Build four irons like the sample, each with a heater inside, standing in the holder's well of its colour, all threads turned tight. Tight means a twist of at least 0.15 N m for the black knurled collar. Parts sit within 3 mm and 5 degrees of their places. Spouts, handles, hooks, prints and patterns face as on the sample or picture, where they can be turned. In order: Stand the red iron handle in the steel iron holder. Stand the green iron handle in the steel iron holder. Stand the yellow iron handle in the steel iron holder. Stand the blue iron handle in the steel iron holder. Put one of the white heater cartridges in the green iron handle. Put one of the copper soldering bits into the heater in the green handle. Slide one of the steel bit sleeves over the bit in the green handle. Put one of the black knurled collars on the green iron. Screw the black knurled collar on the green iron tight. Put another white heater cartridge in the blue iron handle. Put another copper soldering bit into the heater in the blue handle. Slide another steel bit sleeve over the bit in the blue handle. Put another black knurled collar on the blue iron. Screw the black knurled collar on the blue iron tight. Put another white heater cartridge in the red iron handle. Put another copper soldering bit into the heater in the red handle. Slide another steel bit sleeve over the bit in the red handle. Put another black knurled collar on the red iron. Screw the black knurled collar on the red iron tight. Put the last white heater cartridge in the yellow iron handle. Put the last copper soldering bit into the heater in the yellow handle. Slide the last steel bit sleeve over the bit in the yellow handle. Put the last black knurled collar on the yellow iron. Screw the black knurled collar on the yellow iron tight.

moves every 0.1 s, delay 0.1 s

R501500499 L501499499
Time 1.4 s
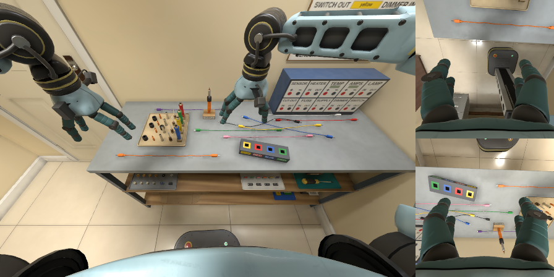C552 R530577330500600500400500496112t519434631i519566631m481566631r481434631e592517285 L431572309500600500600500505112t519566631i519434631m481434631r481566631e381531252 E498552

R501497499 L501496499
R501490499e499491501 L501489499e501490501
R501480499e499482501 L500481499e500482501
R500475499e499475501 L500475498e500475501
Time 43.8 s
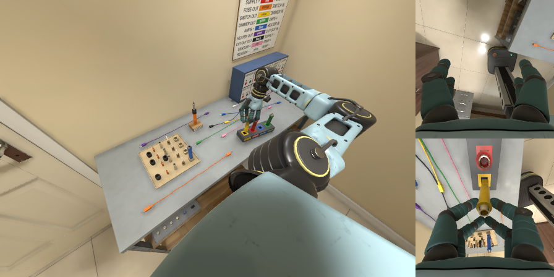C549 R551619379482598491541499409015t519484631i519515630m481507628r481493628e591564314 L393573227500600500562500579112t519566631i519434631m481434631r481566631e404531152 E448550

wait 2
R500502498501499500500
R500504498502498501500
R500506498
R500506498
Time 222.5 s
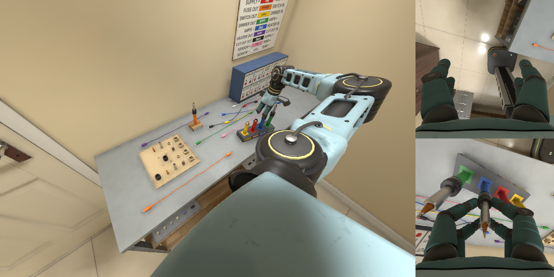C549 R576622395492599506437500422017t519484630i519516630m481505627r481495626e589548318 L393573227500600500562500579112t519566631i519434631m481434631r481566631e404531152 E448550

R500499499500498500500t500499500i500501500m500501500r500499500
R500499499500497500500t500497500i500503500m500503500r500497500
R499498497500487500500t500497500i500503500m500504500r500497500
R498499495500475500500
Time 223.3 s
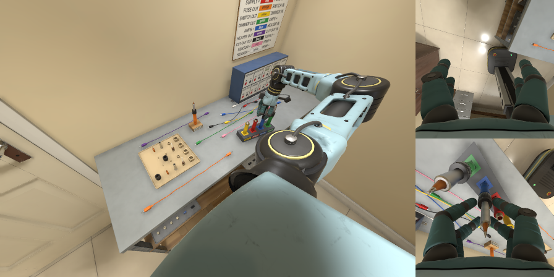C549 R575622392490600500499500400026t519479630i519521631m481514628r481486628e589549318 L393573227500600500562500579112t519566631i519434631m481434631r481566631e404531152 E448550

R502499490500438500500m500507502r500493502
R504499491500438500500m500505501
R505499491500437501500m500503501r500497501
R506498493500439501500
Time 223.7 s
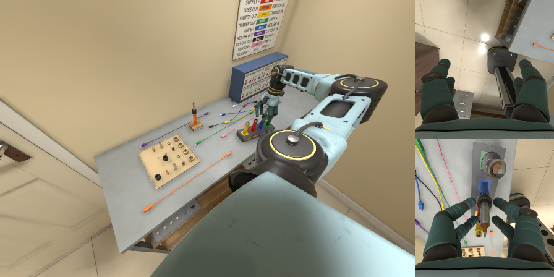C549 R576622389493600493570500428028t519478631i519522631m481521630r481479630e589549319 L393573227500600500562500579112t519566631i519434631m481434631r481566631e404531152 E448550

R507498494500447500500e500503501
R506499496500459500500t500505500i500496500m500496500r500504500
R504499497500474500500
R502499498500487500500t500505500i500496500m500495500r500504500
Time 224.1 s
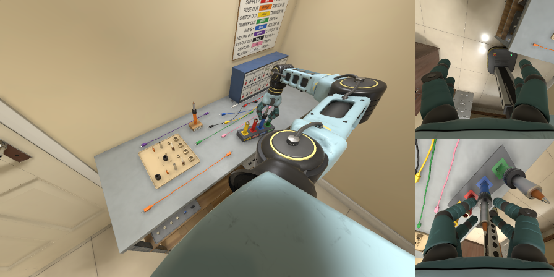C549 R578621388498599490597500476023t519481631i519520631m481520631r481481631e589550319 L393573227500600500562500579112t519566631i519434631m481434631r481566631e404531152 E448550

R501499499500495500500t500504500i500496500m500496500r500504500
R500499499500501500500t500505498i500492498m500492498r500507498
R498499499500512500500t500516493i500475489m500477489r500523489
R496499500500526500500t500524487i500463478m500467479r500533479
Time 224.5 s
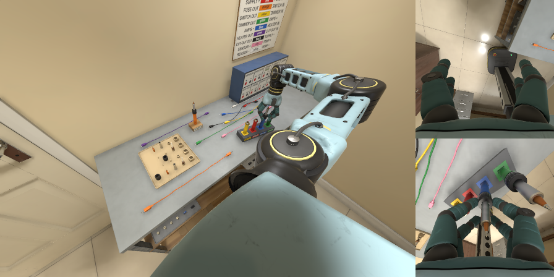C549 R578621388498599490597500476018t519484630i519518631m481510628r481490628e588550319 L393573227500600500562500579112t519566631i519434631m481434631r481566631e404531152 E448550

R494499501501542500500t500522489i500465480m500474484r500526484
R494499503501554500500i500466481m500480488r500520488
R494499505500561500500t500521490i500467482m500481489r500519489e501501499
R495499506500563500500t500520491i500468483m500482490r500518490e501502499
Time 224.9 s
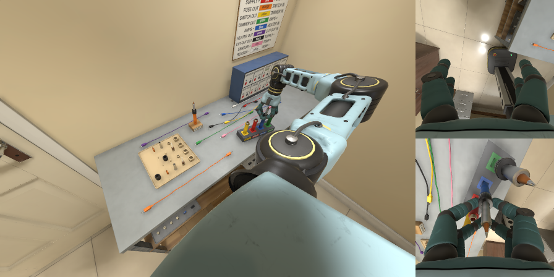C549 R576621389493600493565500424016t519485630i519518630m481505626r481495626e589549319 L393573227500600500562500579112t519566631i519434631m481434631r481566631e404531152 E448550

R496499508500564500500i500469484m500483490e501501498
R498499508501564500500t500519492i500470485m500484491r500517491e502500498
R500499508501564500500t500518492i500471485r500516491
R502499507500562500500t500517493i500472486m500485492r500515492
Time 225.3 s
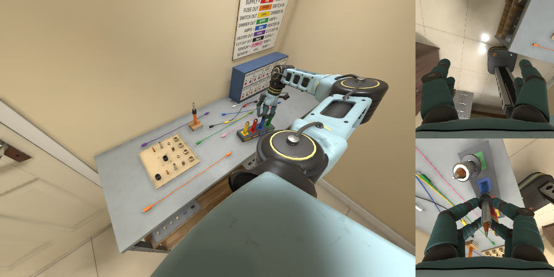C549 R575622393490600501491500400017t519485630i519518630m481505627r481495627e589549318 L393573227500600500562500579112t519566631i519434631m481434631r481566631e404531152 E448550

R503499506500554500500i500473487m500486492r500514492
R503499504500542500500t500512496i500479492m500490495r500510495
R502499502500524500500t500504499i500493498m500496499r500503499
Rt500499500i500501500m500501500r500499500
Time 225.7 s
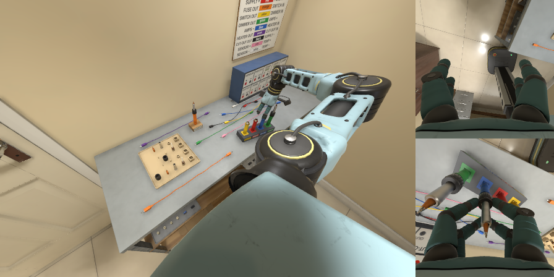C549 R576622395492600505440500420018t519484630i519518631m481506627r481494627e589548318 L393573227500600500562500579112t519566631i519434631m481434631r481566631e404531152 E448550

Rt500497500i500503500m500503500r500497500
R500499498501497500500t500496500i500505500m500504500r500496500
R499499497501487500500
R498499495500475500500i500501500m500507501r500493501
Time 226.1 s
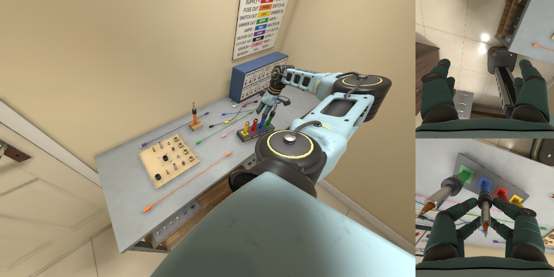C549 R576622395492599506443500418026t519480631i519522631m481510627r481490627e589548318 L393573227500600500562500579112t519566631i519434631m481434631r481566631e404531152 E448550

R497499493500459500500t500499500m500509502r500491502e500505501
R498499491500447500500t500499500m500509503r500491503
R499499490500440500500t500498500m500508502r500492502
R501499490500438500500m500505502r500495502
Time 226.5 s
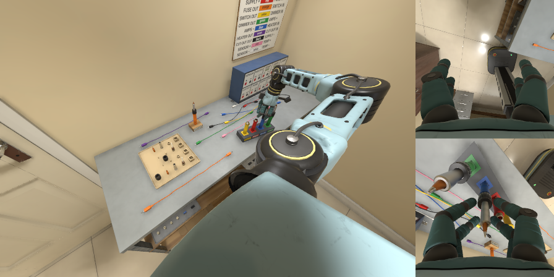C549 R575622392490600500498500400028t519478631i519522631m481519630r481481630e589549318 L393573227500600500562500579112t519566631i519434631m481434631r481566631e404531152 E448550

R502499490500438500500
R503499491500438500500m500502501r500498501e499503501
R505499491500437500500e499503502
R506498493500439501500e499503502
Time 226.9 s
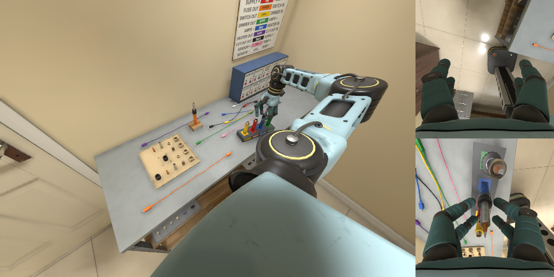C549 R576621389493600493570500428029t519477631i519522631m481522631r481478631e589550319 L393573227500600500562500579112t519566631i519434631m481434631r481566631e404531152 E448550

R507498494500447500500e500501500
R506499496500458500500t500505500i500494500m500495500r500506500
R504499497500474500500t500511500i500489500r500510500
R502499498500487500500i500493500m500494500r500505500
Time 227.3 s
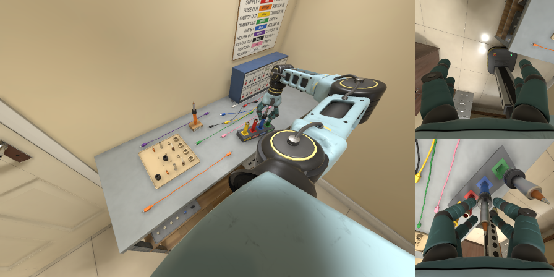C549 R578622388498599490597500476021t519482631i519518631m481519631r481482631e589550319 L393573227500600500562500579112t519566631i519434631m481434631r481566631e404531152 E448550

Rt500499500i500501500m500494500r500505500
R500500499500499500500i500500499m500495500r500504500
R500500499t500507497i500488496m500492497r500508497
R500499499500502500500t500520492i500472487m500478488r500523488
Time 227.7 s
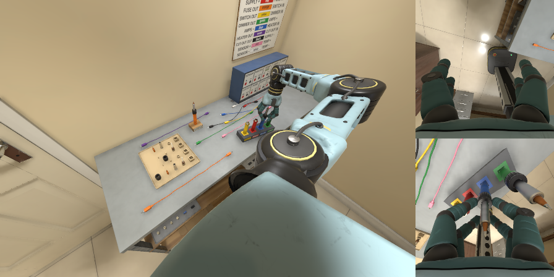C549 R578622388498599490598500480020t519482631i519518631m481513631r481488631e588550319 L393573227500600500562500579112t519566631i519434631m481434631r481566631e404531152 E448550

R499499499500512500500t500529486i500461476m500467477r500533477
R497499500500526500500t500529484i500458472m500470477r500530477
R494499502500542500500i500457471m500472479
R493499503501554500500r500528479e501500500
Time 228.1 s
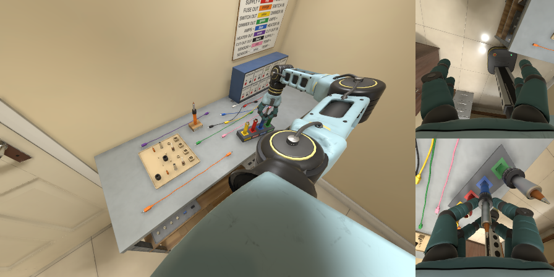C549 R577622388496599491589500454016t519485630i519517631m481505627r481496627e588550319 L393573227500600500562500579112t519566631i519434631m481434631r481566631e404531152 E448550

R493499505501561500500t500527485e502501498
R495499506501563500500e502501498
R497499507500564500500e501500499
R498499508500564500500e501500498
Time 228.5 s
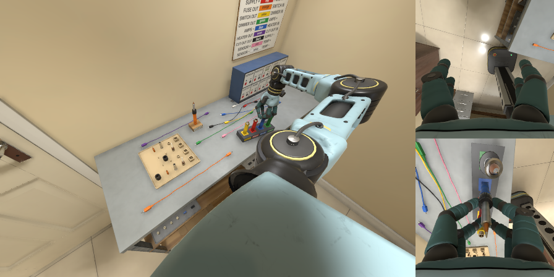C549 R575622391491600497531500405016t519485630i519517631m481505627r481496627e589550319 L393573227500600500562500579112t519566631i519434631m481434631r481566631e404531152 E448550

R500499508500564500500
R501499508501562500500
R503498506501553500500
R503498504501542500500
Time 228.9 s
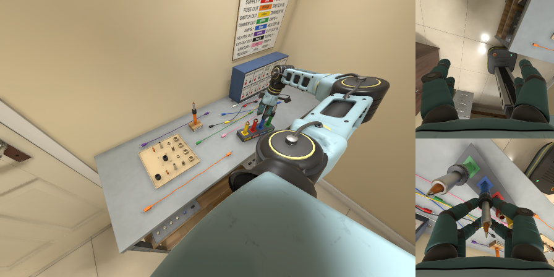C549 R575621394491600504457500410016t519485630i519517631m481505627r481496627e589548318 L393573227500600500562500579112t519566631i519434631m481434631r481566631e404531152 E448550

R503499502500526500500
hold
hold
hold
